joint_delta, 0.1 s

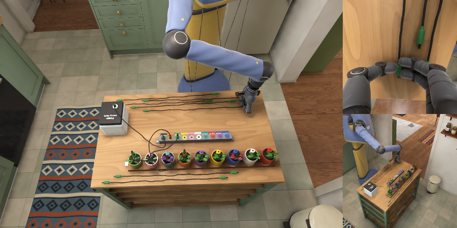R joints 76 32 -104 98 -70 -15 -6, 702 -138 886, -1 0 -100, -94 34 1, 4, tips 0 -17 159, 15 7 161, -15 12 160. Torso joints 919. Base. Camera 1235 -769 2071, -48 15 -87, 37 93 -4

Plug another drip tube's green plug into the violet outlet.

R500500500500500500500496t500525484i500481487m500480488 B500500500
